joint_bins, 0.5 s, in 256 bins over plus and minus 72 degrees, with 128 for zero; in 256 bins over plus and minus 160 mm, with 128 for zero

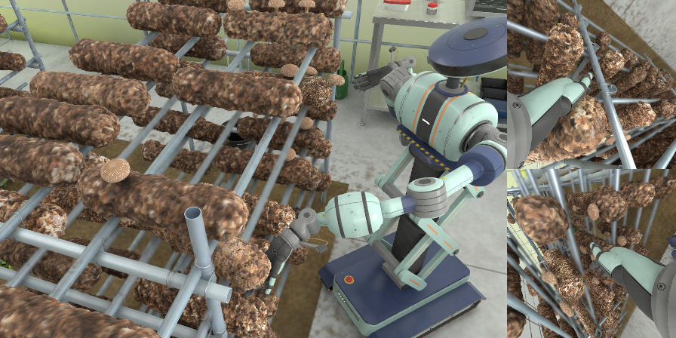R joints -22 -2 132 131 126 -109 115, 34 -454 1097, 91 20 38, 42 -39 -82, 0, tips 56 103 75, 24 97 127, 4 100 125, -12 94 122. L joints 98 15 -119 49 35 -38 -76, 888 232 1098, 90 31 30, -35 13 93, 0, tips 56 -104 74, 27 -117 119, 5 -102 125, -11 -109 119. Torso joints 392. Camera 1104 816 2036, -28 -69 -67, -90 43 -6

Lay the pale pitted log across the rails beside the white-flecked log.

128 128 128 128 128 128 128 0 128 128 128 128 128 128 128 128 128 128 128 128 134 119 129 155 130 71 152 0 128 128 128 128 128 128 128 128 128 127 130 128 129
